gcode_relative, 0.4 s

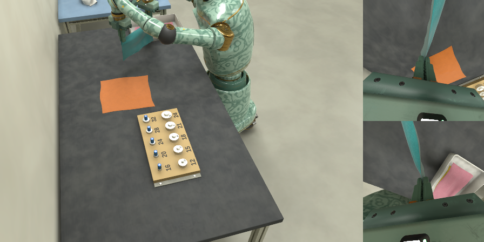R 490 -18 182, 0 1 -100, 70 -71 -1, 2. L 647 138 182, -1 0 -100, -70 72 1, 3. Base. Camera 619 1614 1078, -13 -68 -72, -98 19 0

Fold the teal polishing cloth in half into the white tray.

T1 G91 G1 X-39.7 Y17.8 Z7.0 A0.0 B0.2 C-11.6 S0.0
T2 G91 G1 X-13.3 Y-17.3 Z7.5 A-0.2 B0.0 C-11.6 S4.6
